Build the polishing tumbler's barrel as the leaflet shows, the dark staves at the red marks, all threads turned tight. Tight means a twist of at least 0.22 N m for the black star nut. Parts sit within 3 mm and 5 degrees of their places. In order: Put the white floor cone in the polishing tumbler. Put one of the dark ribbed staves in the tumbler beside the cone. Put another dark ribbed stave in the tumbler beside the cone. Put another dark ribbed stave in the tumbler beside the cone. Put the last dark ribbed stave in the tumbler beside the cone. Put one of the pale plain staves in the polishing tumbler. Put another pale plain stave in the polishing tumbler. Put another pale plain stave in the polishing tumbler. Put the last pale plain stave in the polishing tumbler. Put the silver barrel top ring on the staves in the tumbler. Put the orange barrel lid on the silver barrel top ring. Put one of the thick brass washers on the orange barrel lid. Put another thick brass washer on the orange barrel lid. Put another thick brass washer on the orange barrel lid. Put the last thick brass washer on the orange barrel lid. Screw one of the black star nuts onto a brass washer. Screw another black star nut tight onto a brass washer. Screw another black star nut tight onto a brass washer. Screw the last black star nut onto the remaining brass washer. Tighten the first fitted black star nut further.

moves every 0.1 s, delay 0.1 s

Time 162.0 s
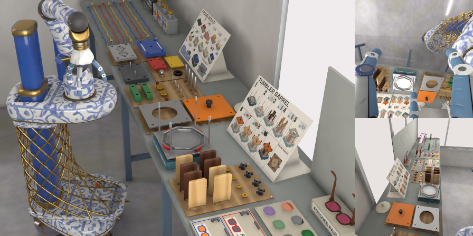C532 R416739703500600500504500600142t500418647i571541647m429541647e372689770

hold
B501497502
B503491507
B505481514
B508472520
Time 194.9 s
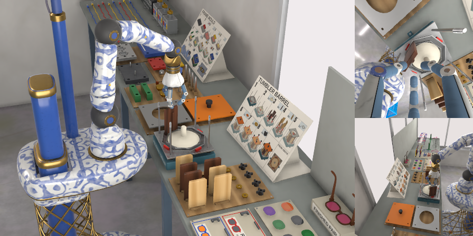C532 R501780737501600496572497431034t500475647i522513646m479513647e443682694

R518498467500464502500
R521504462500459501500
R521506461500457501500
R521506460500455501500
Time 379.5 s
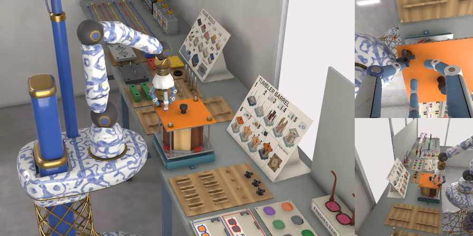C532 R490779731501600500596499471047t500472645i529516646m472517646e428682691

R497500517t500494501
R504500517t500495501
R509500514
R514500509t500499501
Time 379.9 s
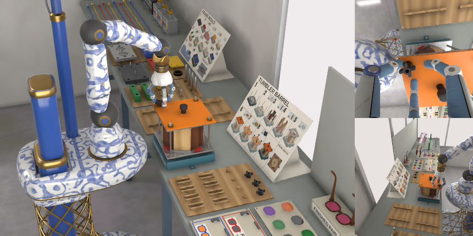C532 R489779738500600500596500471051t500465647i529516646m472517646e430682692

R516500503
R516500497t500502500
R514500491t500504499
R510501486t500505499
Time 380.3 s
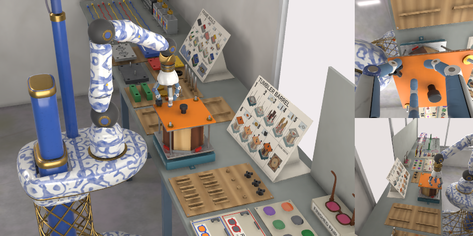C532 R495779739500600500596500471053t500462648i529516646m472517646e437682693

R504501484t500506499
R497500482t500507499
R491500484
R486500489
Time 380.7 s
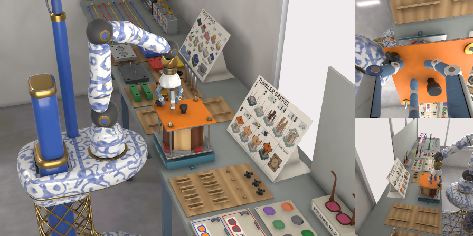C532 R497779733501600501596500471048t500470646i529516646m472517646e436682692

R484500495t500498500
R483501501
R485501507t500495501
R490500513t500494501
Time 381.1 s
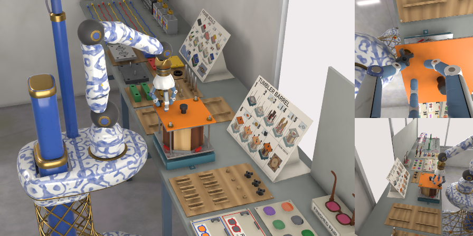C532 R490779731501600500596499471046t500472645i529516646m472517646e428682691

R495500516t500494501
R501500517t500495501
R506500515t500496501
R506500509
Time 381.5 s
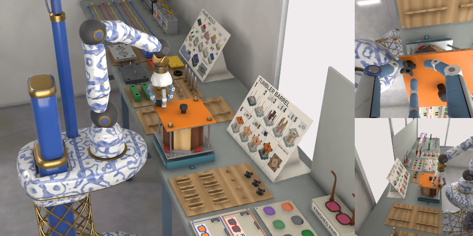C532 R488779738501600500596499471051t500465647i529516646m472517646e430682692

hold
Rt500501500
Rt500502499
Rt500503499
Rt500504499
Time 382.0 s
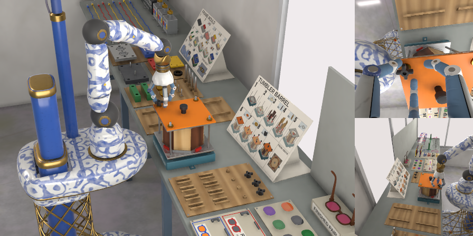C532 R489780739501600500596500471052t500463647i529516646m472517646e432682692

R504500501
R511500503t500505499
R516500501
R516500496t500505499
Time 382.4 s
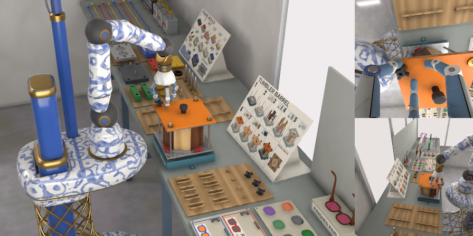C532 R492780740500600500596500471051t500465647i529516646m472517646e435682693

R513500490t500505499
R509500486t500506499
R503500484
R496500483
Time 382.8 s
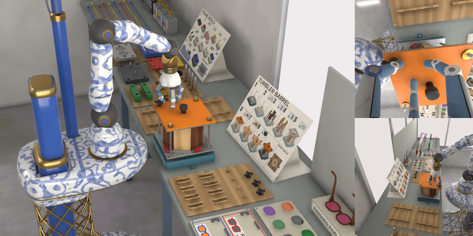C532 R497780736500600500596500471049t500468646i529516646m472517646e438682693

R490500486t500502500
R486500490t500499500
R484500496t500497501
R483500503t500495501
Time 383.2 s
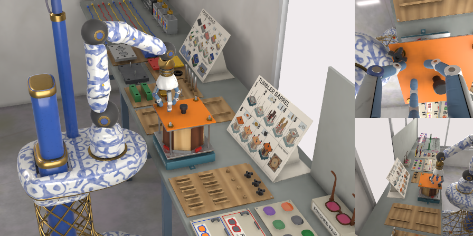C532 R493780730501600501596500471046t500473645i529516646m472517646e431682692

R486500508t500494502
R491500510t500493502
R495500509t500494501
Rt500495501
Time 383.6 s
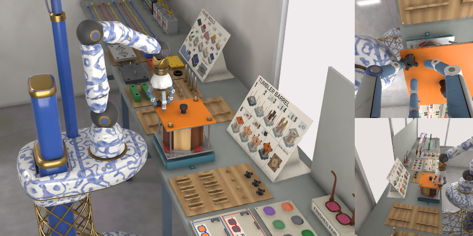C532 R488780733501600500596499471049t500469647i529516646m472517646e427682691

Rt500496501
hold
hold
R500494500
R500487500t500498500
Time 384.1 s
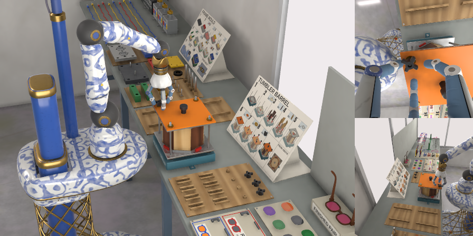C532 R488780734501600500596500471050t500466647i529516646m472517646e427682691

R502475499500499500500
R506467497500498500500t500500499
R516470490500493500500t500502499
R528479483499488501500
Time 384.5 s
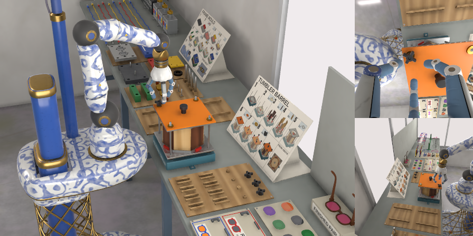C532 R489770733501600501596499473052t500464647i529516646m472517646e424682691

R540493477499483501500t500502500
R548504472500479500500
R551510469500477499500
R551511469499477499500
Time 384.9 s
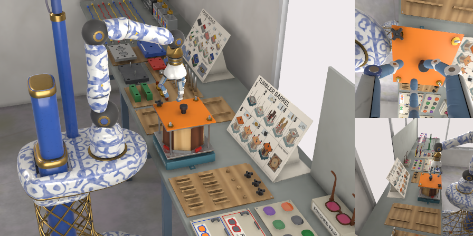C532 R505765724500600501600500498050t500466647i529516646m472517646e434682691

R551511469499477499500
R552511469500476499500
R551511469500477499500
R552511468499477499500e546514488
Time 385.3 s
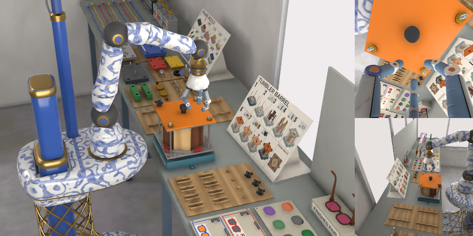C532 R528770711499600501594500533050t500467647i529516646m472517646e454684690

R552511469499477499500
R551512470500477499500
R551514470500477499500
R550518470500477499500
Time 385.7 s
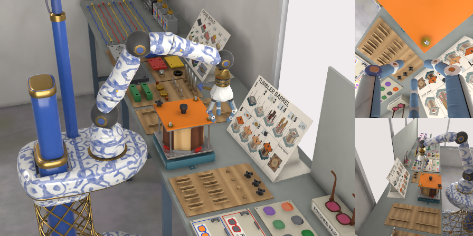C532 R554775697499600500574501567050t500467647i529516646m472517646e480694684

R546526473500479498500
R541534476500482498500
R534544480500485499500
R526552486499489499500
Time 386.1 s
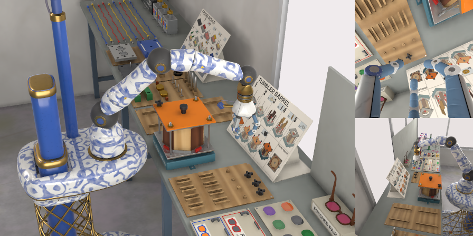C532 R572785687499600500553500585050t500467647i529516646m472517646e494706679

R516556492499493499500
R508557496500496499500
R503552499
R500542500
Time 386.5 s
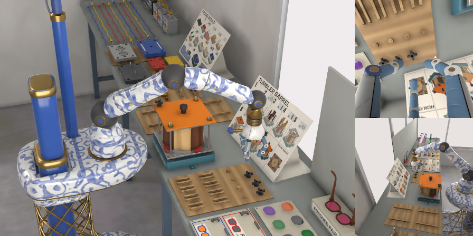C532 R580809682499600500542501591050t500467647i529516646m472517646e505719676

R499528501
R500517501500500499500
R500507500
R500502500
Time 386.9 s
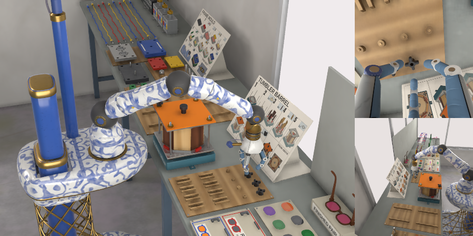C532 R580823682499600500542500591050t500467647i529516646m472517646e508724676

hold
hold
hold
R500506500
R500512500500501500500
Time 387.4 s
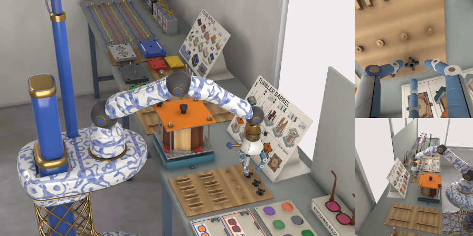C532 R580824682500600500542500591050t500467647i529516646m472517646e508725676

R500514501
R500512501
R499507500
hold
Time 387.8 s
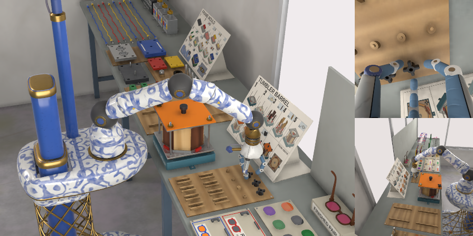C532 R580829683500600500543500590050t500467647i529516646m472517646e510727676

hold
Rt500503500i498499500m502499500
Rt500505500i496498500m504498500
R500500500t500505500
Rt500505500i496498500m503498500
